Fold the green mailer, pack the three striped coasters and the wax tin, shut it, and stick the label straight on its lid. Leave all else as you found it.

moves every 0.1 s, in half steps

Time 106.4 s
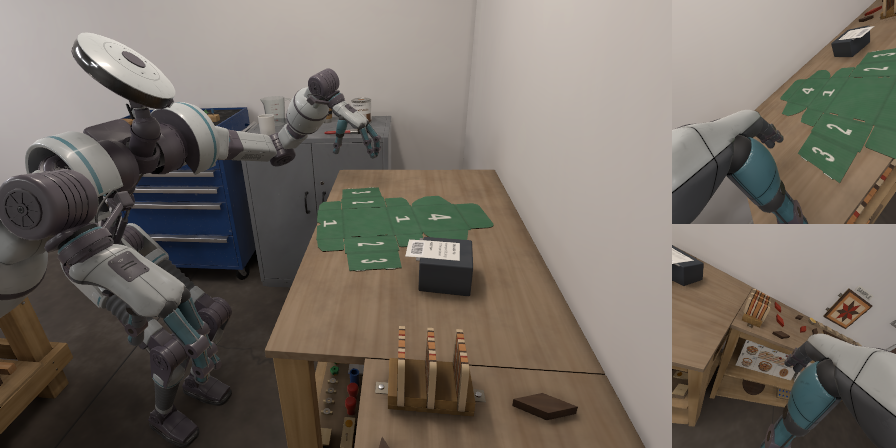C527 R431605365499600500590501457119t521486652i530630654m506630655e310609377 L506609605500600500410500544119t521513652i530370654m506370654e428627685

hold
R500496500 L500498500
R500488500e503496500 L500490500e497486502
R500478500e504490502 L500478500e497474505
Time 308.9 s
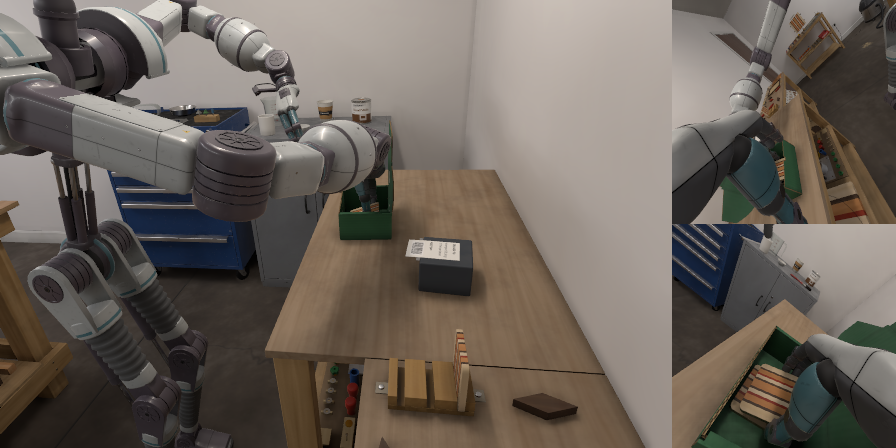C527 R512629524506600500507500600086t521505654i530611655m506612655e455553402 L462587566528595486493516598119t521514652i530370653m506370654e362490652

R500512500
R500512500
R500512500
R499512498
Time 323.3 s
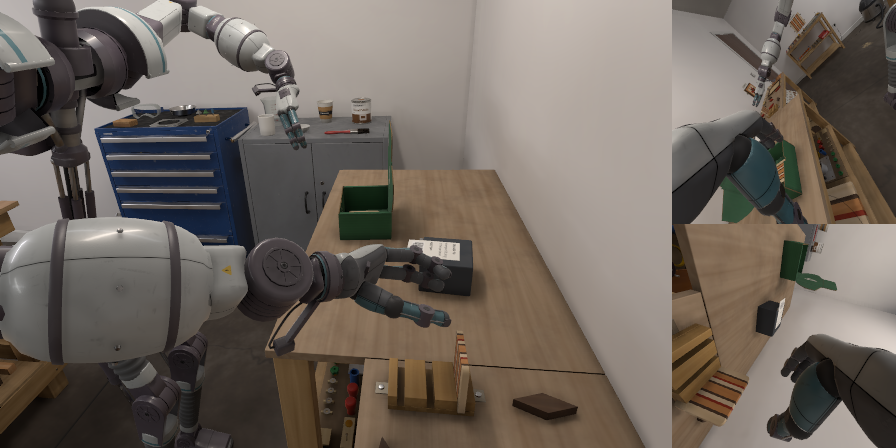C527 R528596377593534484517500599069t521513654i530603655m506603654e376537317 L462587566528595486493516598119t521514652i530370653m506370654e362490652

hold
hold
hold
hold
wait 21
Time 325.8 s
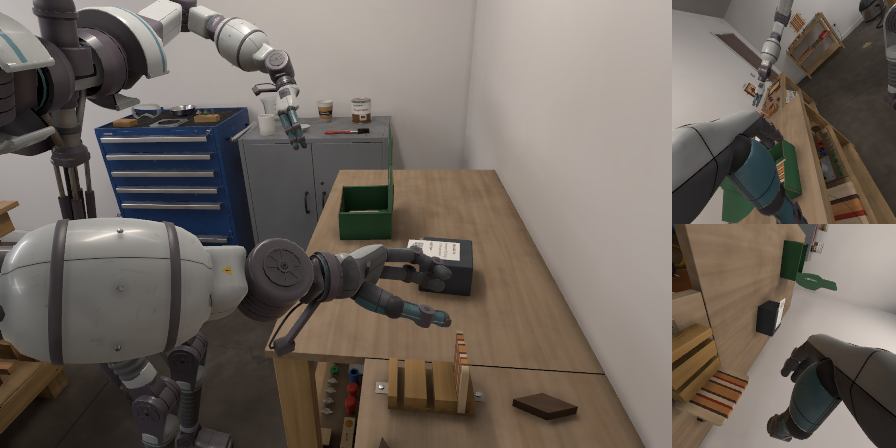C527 R528596376593534484517500599069t521513654i530603655m506603654e376537317 L462587566528595486493516598119t521514652i530370653m506370654e362490652

R493512498t500498500i500502500m500501500
R486526496t500497500m500502500
R482534494500500497500t500494500i500505500m500505500
R485530494t500498500i500502500m500502500
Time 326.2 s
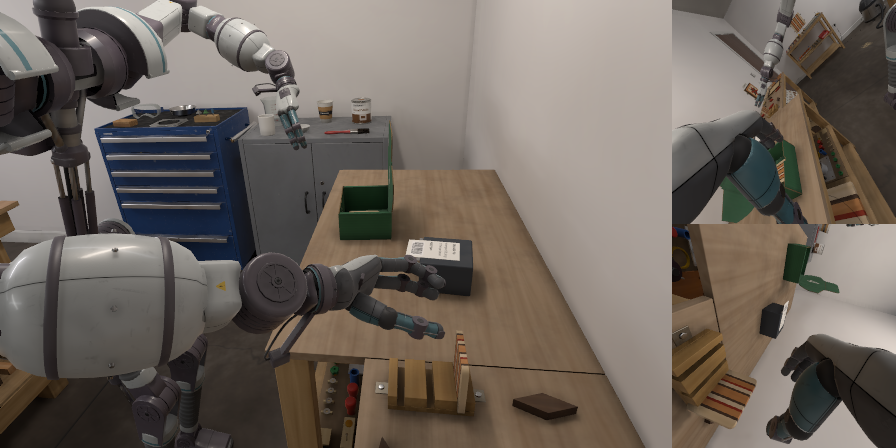C527 R525601376593533484517500599076t521510654i530606655m505606654e373541317 L462587566528595486493516598119t521514652i530370653m506370654e362490652

R485532494t500496500i500505500m500504500
R486530496499500498500i500502500
R483534495499500498500t500494500i500506500m500506500
R483532495500500497500t501497499i500502499m500502500
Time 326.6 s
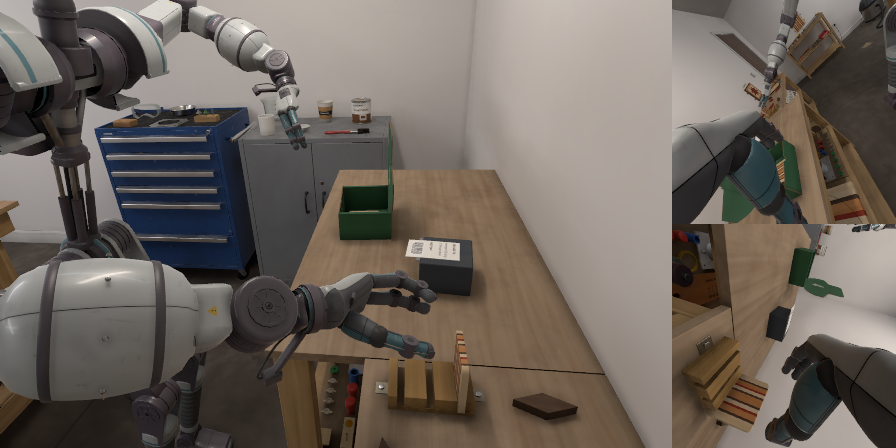C527 R522607375593533484517500599082t521507654i530609655m505610654e370547317 L462587566528595486493516598119t521514652i530370653m506370654e362490652

R483532495500502497500t501495499i500505499m500505500
R486530496t500493500i500506500m500506500
R490520497499500498500t500490500i500510500m500510500
Rt500492500i500508500m500508500
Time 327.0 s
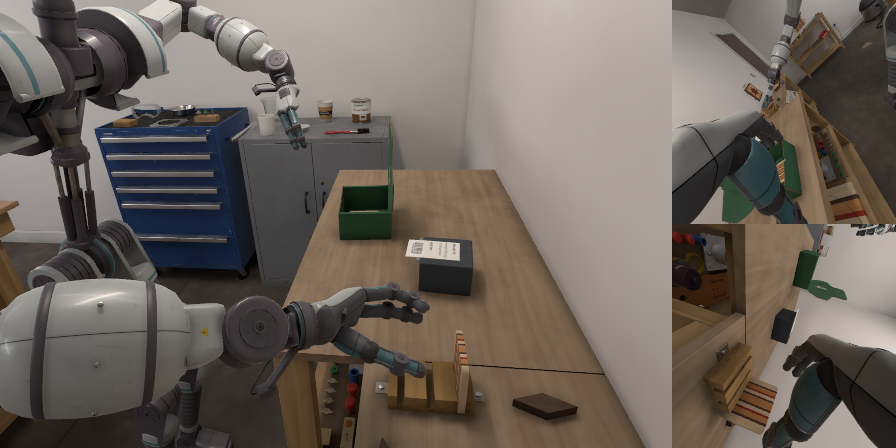C527 R519613374594531483517500598102t521497653i530619655m505619654e366553318 L462587566528595486493516598119t521514652i530370653m506370654e362490652

hold
Rt500498500
hold
hold
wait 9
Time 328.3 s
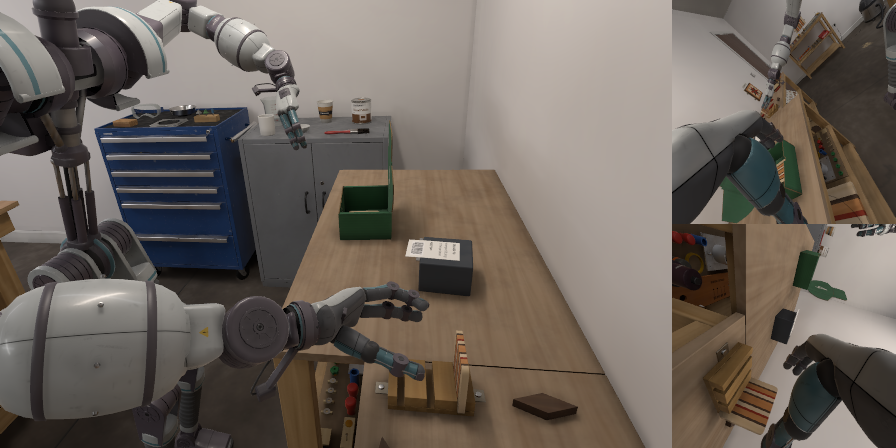C527 R519613374594531483517500598108t521493653i530622654m505622654e366553318 L462587566528595486493516598119t521514652i530370653m506370654e362490652

R523524494t500501500i500499500
R547546488500498500500t500502500m500499500
R557552488
R556538486
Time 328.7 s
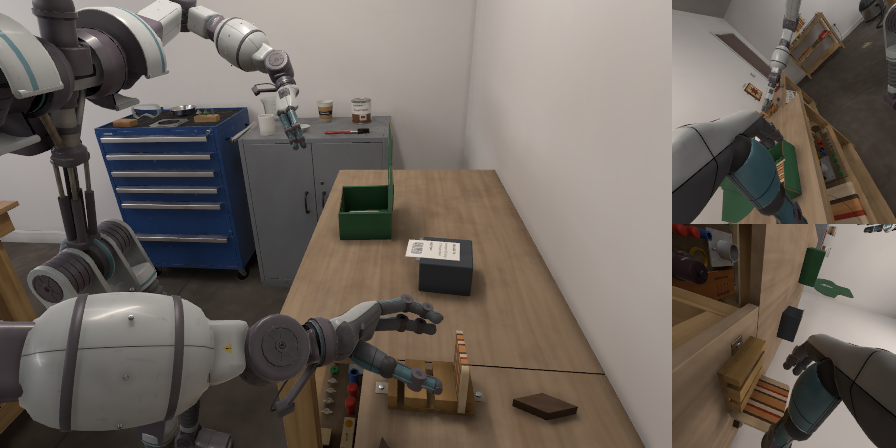C527 R527620372594531484516500599105t521495653i530621654m505621654e374556321 L462587566528595486493516598119t521514652i530370653m506370654e362490652

R550524489500500500500
R542508492
R526502497
hold
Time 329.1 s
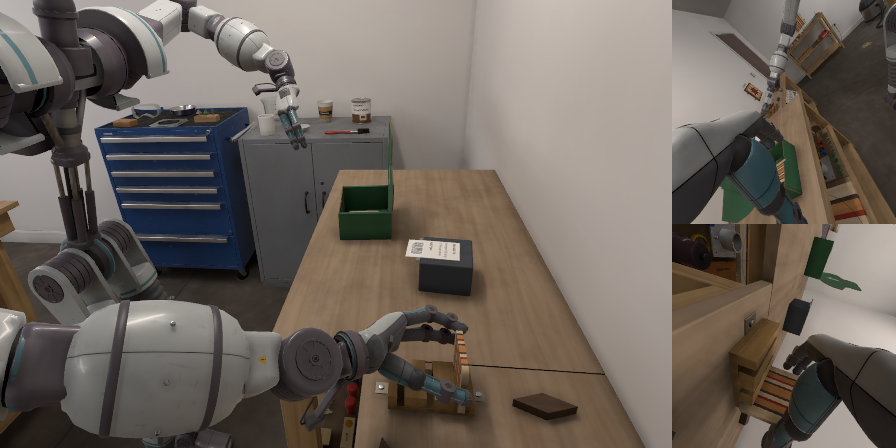C527 R535623371594531485516500599105t521495653i530621654m505621654e382557324 L462587566528595486493516598119t521514652i530370653m506370654e362490652

hold
Rt500502500i500497500m500498500
Rt500506500i500494500m500495500
Rt500509500i500491500m500491500
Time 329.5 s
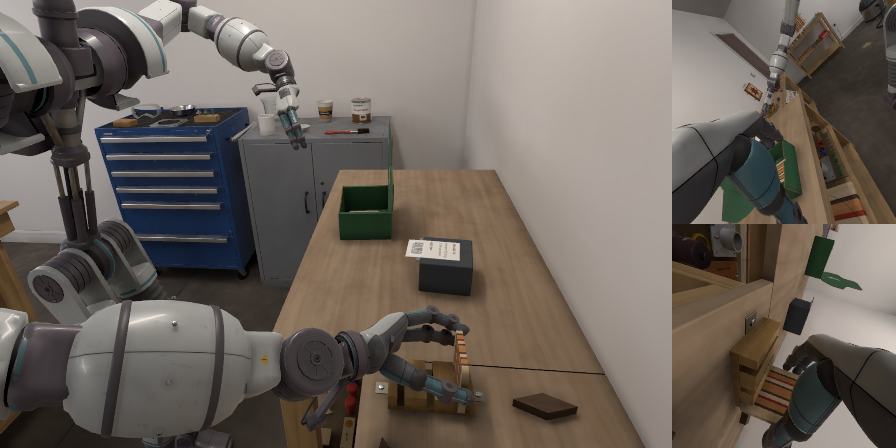C527 R535623371594531484516500599100t521498653i530618654m505619654e382557324 L462587566528595486493516598119t521514652i530370653m506370654e362490652

Rt500510500i500490500m500489500
Rt500511500i500489500m500489500
Rt500501500i500499500m501500500
Rt500505501i500497501m500501500
Rt500510501i499495501m500501500
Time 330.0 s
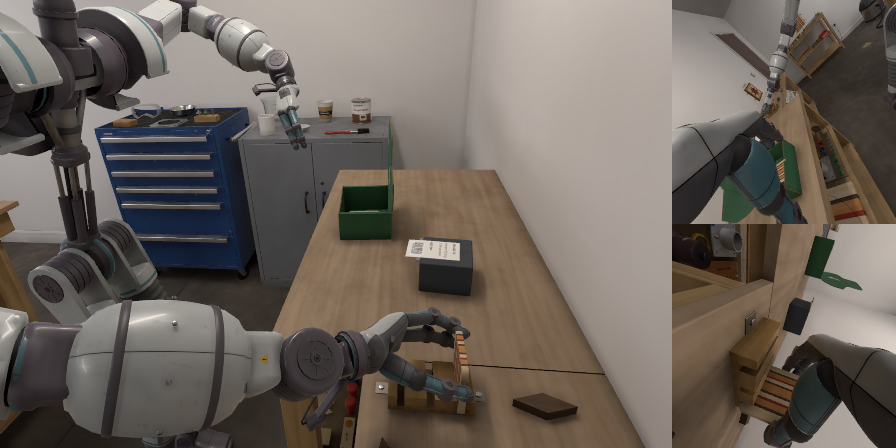C527 R535623371594531484516500599087t522504653i530611655m506612654e382557324 L462587566528595486493516598119t521514652i530370653m506370654e362490652

Rt500512501i499493501m500498500
Rm500497500
Ri500492500
hold
hold
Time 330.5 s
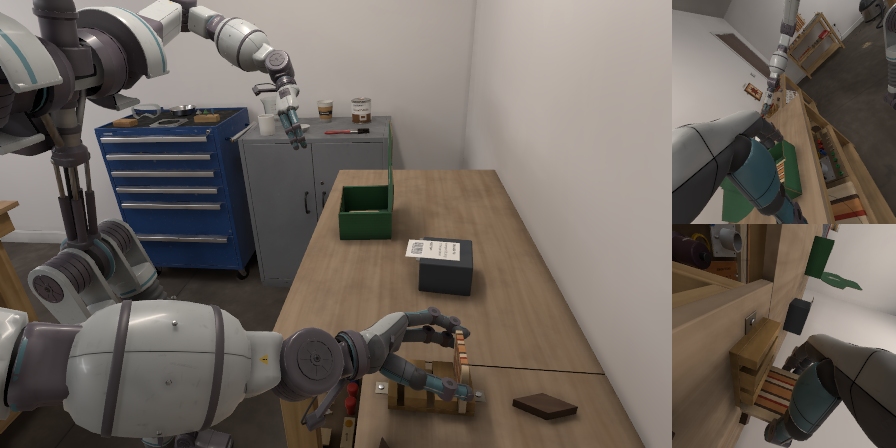C527 R535623371594531484516500599085t521505654i530611655m505612655e382557324 L462587566528595486493516598119t521514652i530370653m506370654e362490652

R500472500
R499444498
R493420501
R484418505
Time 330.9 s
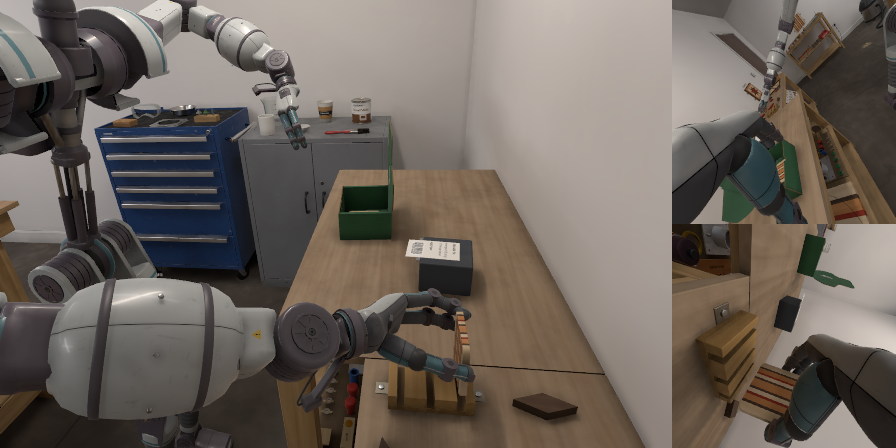C527 R535614370594531484516500599085t521505654i530611655m506611655e381551322 L462587566528595486493516598119t521514652i530370653m506370654e362490652

R474408513501500502500
R467406523501498504500
R467428542502498512500
R470458559502498516500
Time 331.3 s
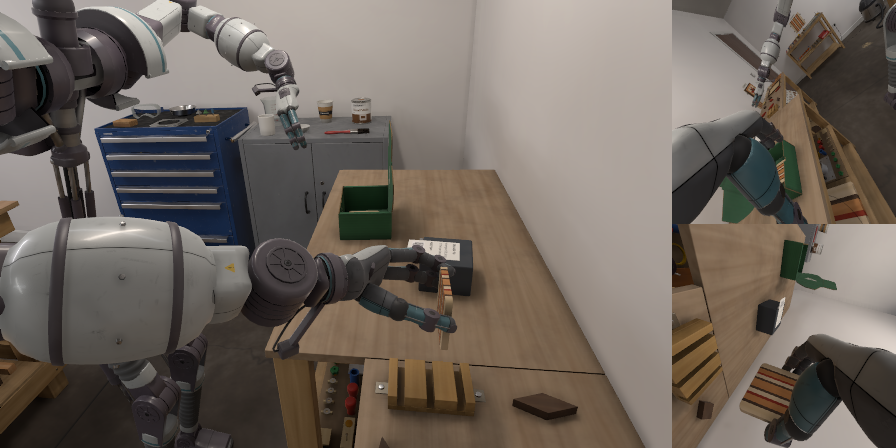C527 R528595377592535485516501599085t521505654i530611655m506611655e377536317 L462586566528595486493516598119t521514652i530370653m506370654e362490652

R475478571504498518500
R476490583503498520500
R475494591503498523500e547434511
R473498598503498526500e559432520
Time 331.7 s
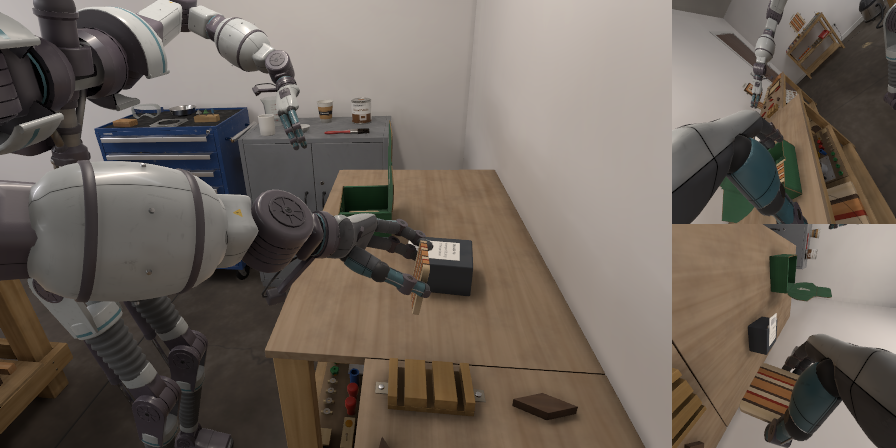C527 R523594394586549487515500599085t521505654i530611655m505611655e384524318 L462587566528595486493516598119t521514652i530370653m506370654e362490652

R470500603502498529500e563430524
R471496608502496529500e568430530
R469502609504496530500e573434537
R470502610504498530500e576436544
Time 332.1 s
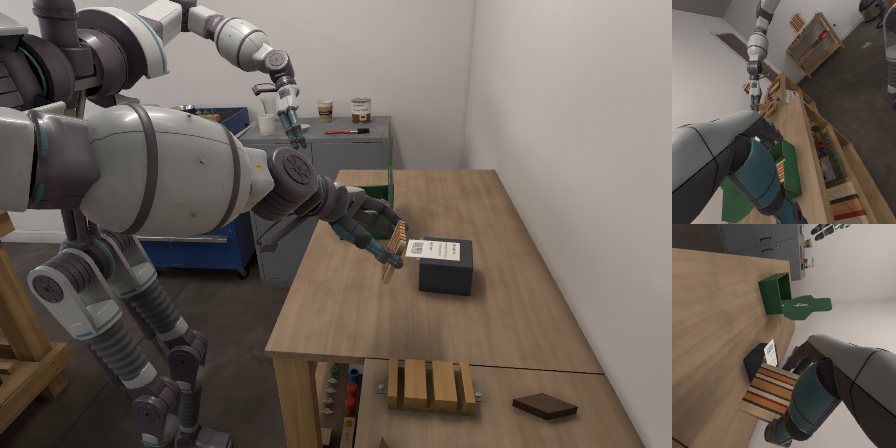C527 R516594416575565489513501599085t521505654i530611655m506611655e397511324 L462587566528595486493516598119t521514652i530370653m506370654e362490652

R470498610504498530500
R470496610505498529500
R469502609505498529500
R469502609502496529500
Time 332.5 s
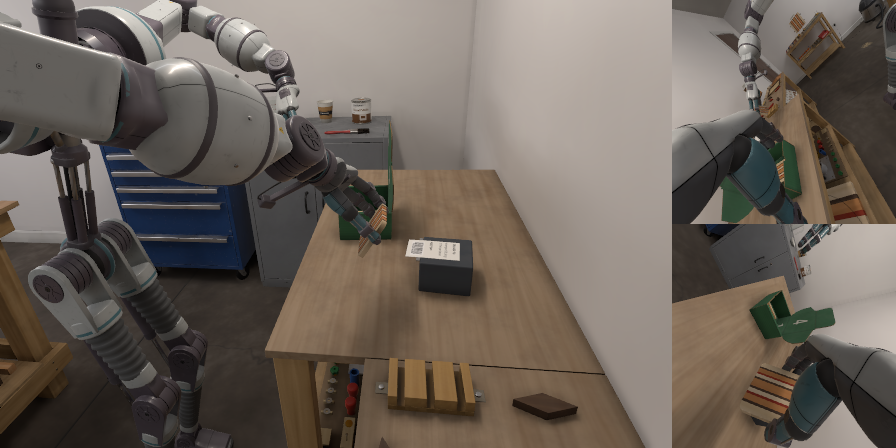C527 R509595439560579492512501599085t521505654i530611655m506611655e412500334 L462587566528595486493516598119t521514652i530370653m506370654e362490652

R472498609502496529500
R472500609504498527500e571462574
R472500609505498529500e566480570
R472502609505496529500e565480576
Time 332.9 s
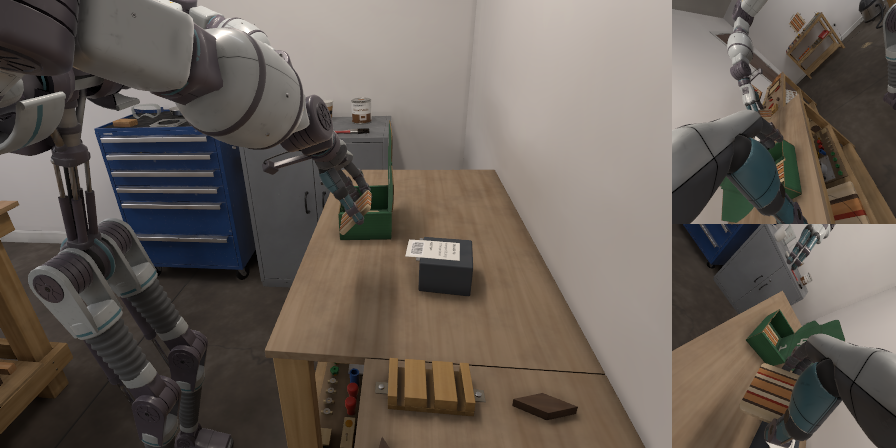C527 R502595462543590495510501600085t521505654i530611655m505611655e427492350 L462587567528595486493516598119t521514652i530370653m506370654e362490652

R473500608504496527500e565480581
R480504610503498526500e563494583
R486506611503498526500e562512581
R499510611503498523500e559526581
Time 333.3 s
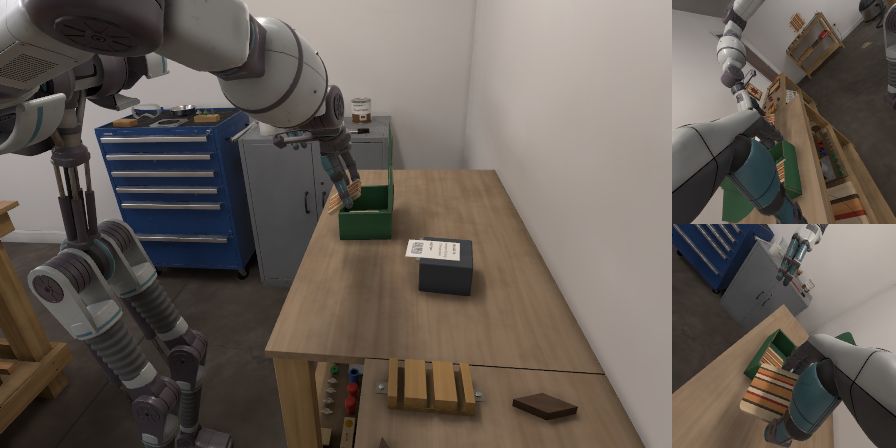C527 R498596485525597497508501600085t521505654i530611655m505611655e441490367 L462587567528595487493516598119t521514652i530370653m506370654e362490652

R506518610503500520500e558542582
R520520609504500518500e554550584
R529522607504500515500e551556587
R537528604503500513500t502510500e548562589
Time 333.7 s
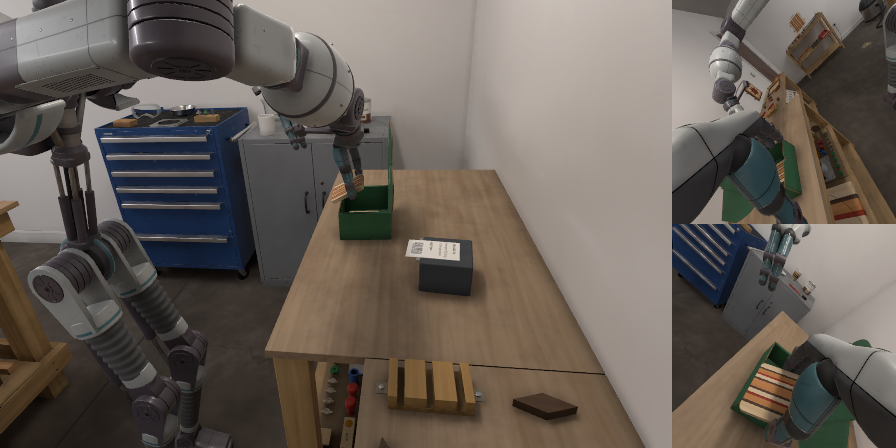C527 R502601508512599499508501600085t521505654i530611655m505611655e453499385 L462587566528595487493516598119t521514652i530370653m506370654e362490652

R538530600503500513500e542564592
R539548584502500509500e532568585
R535572564502500506500e524578573
R529596536e515584552
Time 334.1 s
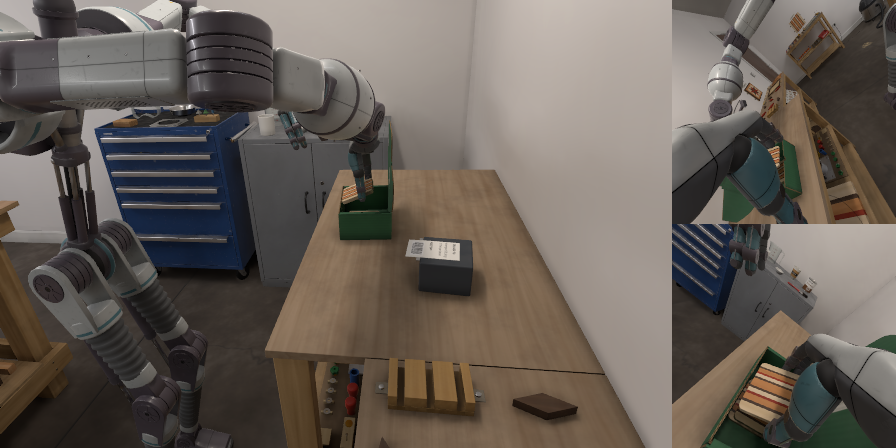C527 R509613524505600499507500600085t522505654i530611655m505611655e460514403 L462587567528595486493516598119t521514652i530370653m506370654e362490652

R522606511e508582532
R514574499e501552514
R506532495
hold
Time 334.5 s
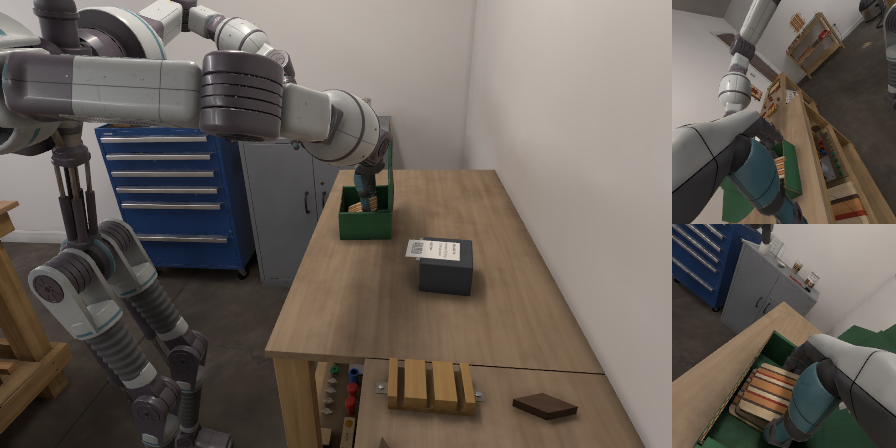C527 R511626525505600500507500600085t522505654i530611655m505611655e461526407 L462587566528595486493516598119t521514652i530370653m506370654e362490652

R499500498500500500500t499510500
hold
hold
hold
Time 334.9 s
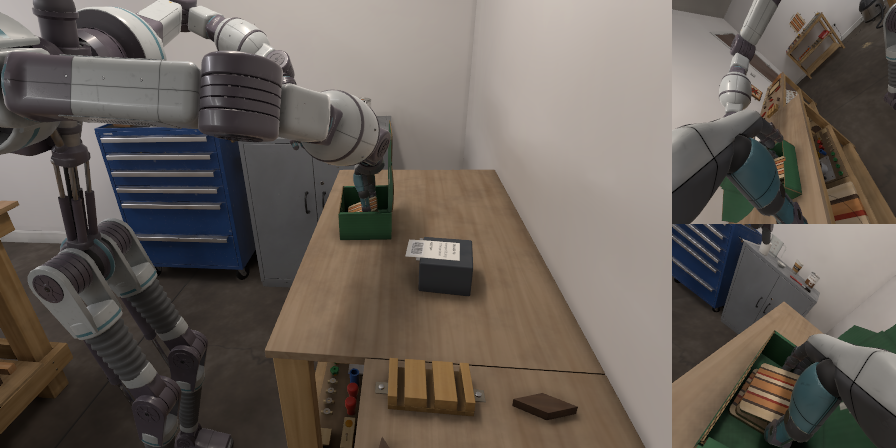C527 R511626525505600500507500600085t521505653i530611655m505611655e461526407 L462587566528595486493516598119t521514652i530370653m506370654e362490652

hold
R499498498
hold
hold
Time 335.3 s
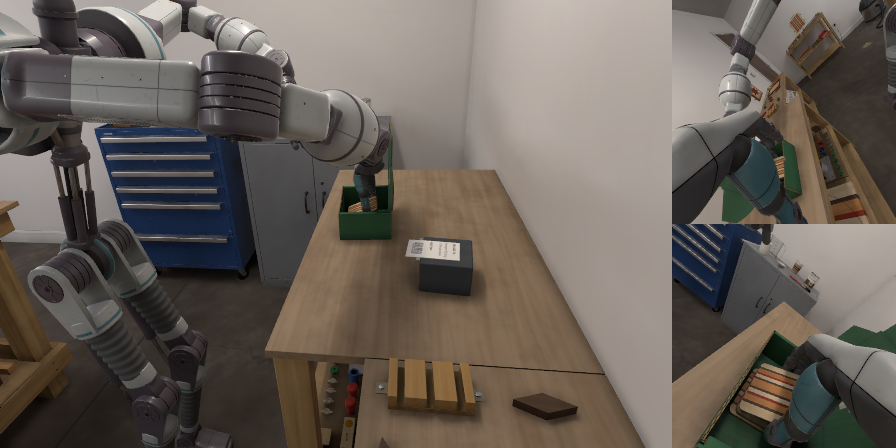C527 R511626525505600500507500600085t521505653i530611655m505611655e461526407 L462587566528595486493516598119t521514652i530370653m506370654e362490652

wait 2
R502504499
R500510500
R500512500
R500512500
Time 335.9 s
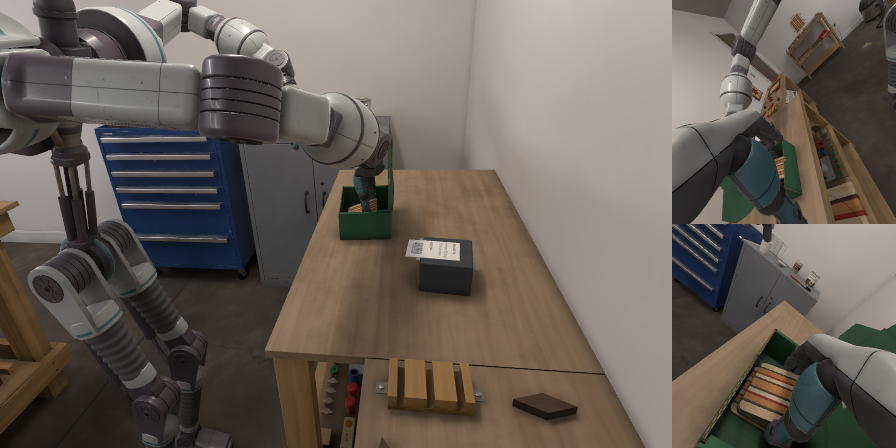C527 R511627524505600500507500600085t521505653i530611655m505611655e461527407 L462587566528595486493516598119t521514652i530370653m506370654e362490652

R500512500
R498514501
R500514500
R500512500t502510501
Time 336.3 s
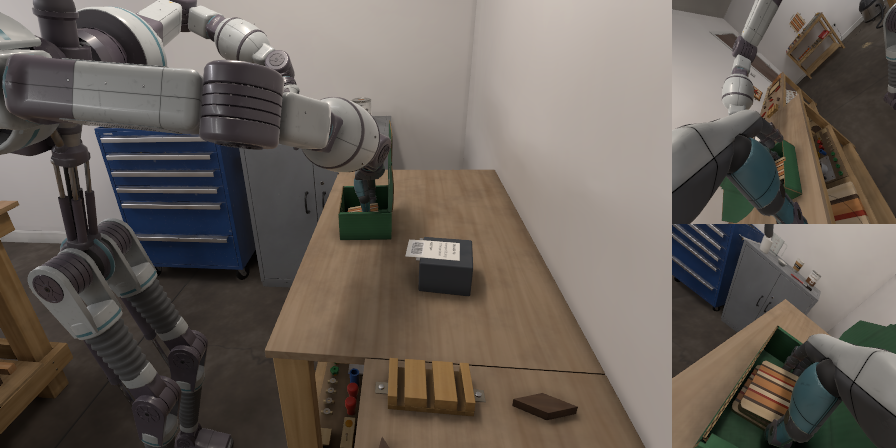C527 R511630525505600500507500600085t521505653i530610655m505612655e461529408 L462587566528595486493516598119t521514652i530370653m506370654e362490652

R500512500
R500512500
R500512500
R500512500
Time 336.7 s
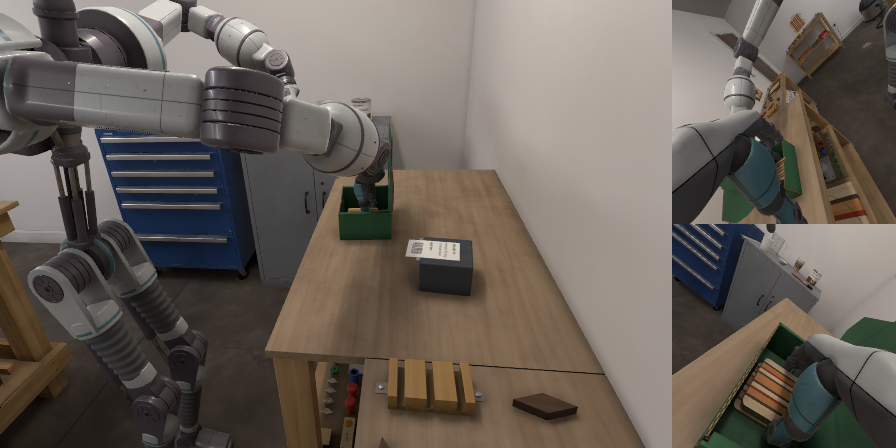C527 R511632525505600500507500600085t522505654i530610655m506611655e461531408 L462587566528595486493516598119t521514652i530370653m506370654e362490652

R500500500
hold
hold
hold
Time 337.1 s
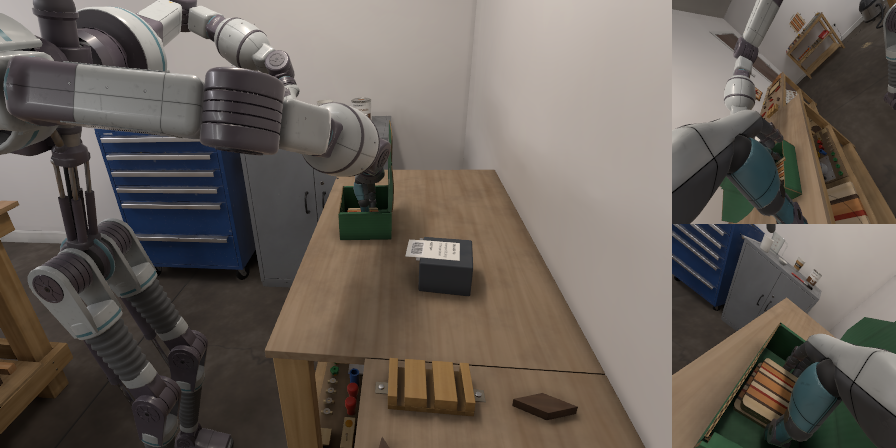C527 R511632525505600500507500600085t522505654i530610655m506611655e461531408 L462587566528595486493516598119t521514652i530370653m506370654e362490652

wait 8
Rt500511500
hold
hold
hold
hold
hold
Rt500509500i500494500
Rt500504500i500498500m500499500
Rt500499500i500501500m500501500
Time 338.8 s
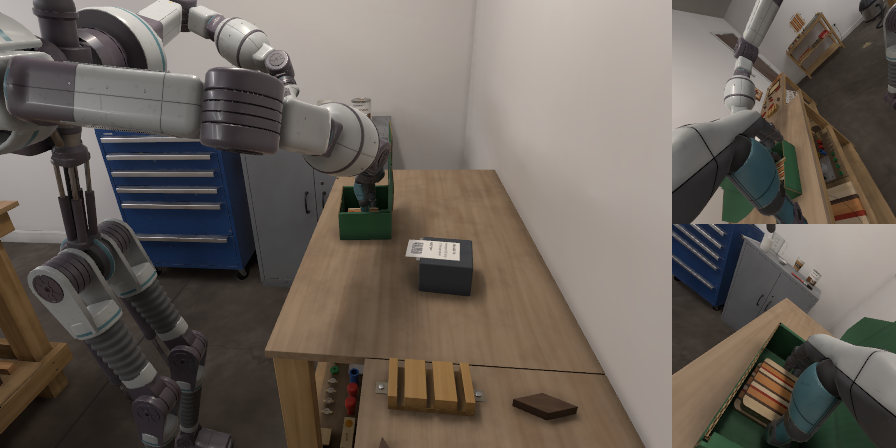C527 R511632525505600500507500600086t522504653i530611654m505611655e460531408 L462587566528595486493516598119t521514652i530370653m506370654e362490652

hold
Rt500499500i500501500m500501500
Ri500501500m500501500
Rt500498500i500502500m500503500
Rt500495500i500504500m500505500
Rt500496500m500504500
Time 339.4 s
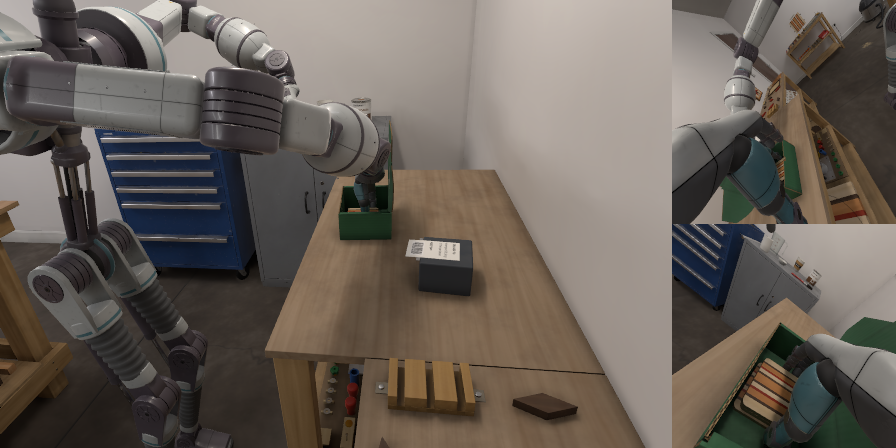C527 R511632525505600500507500600093t522501653i530614654m505615655e460531408 L462587566528595486493516598119t521514652i530370653m506370654e362490652

Rt500498500i500503500
R502496499
R500464497
R498422497e502442483
R485398484500500497500e498414468
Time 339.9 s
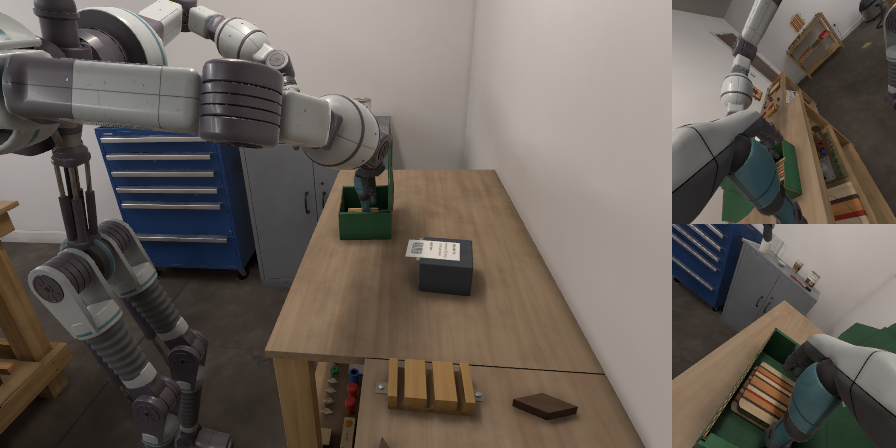C527 R511624524505600500507500600097t522499653i530617655m505617655e461526406 L462587566528595486493516598119t521514652i530370653m506370654e362490652

R468404466499500496500
R461422441498502494500
R463438422499504496500t500501500i500499500m500499500
R472454404500504497500e465444411
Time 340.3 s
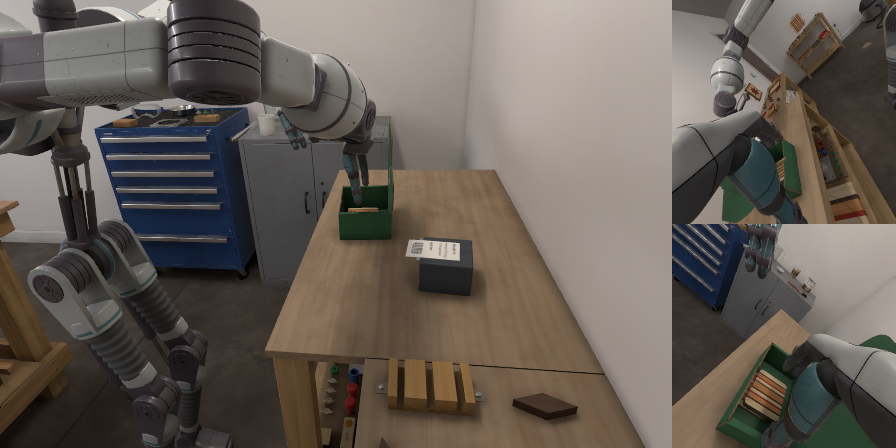C527 R505607514510599499509500600097t522499653i530617655m505617655e457508393 L462587567528595486493516598119t521514652i530370653m506370654e362490652

R483464396500506500500
R494470393500508500500t500502500i500498500
R500478390498510501500t500506501i500496501m500498500e453486409
R508482391500510503500t500502500i500499500e452490418
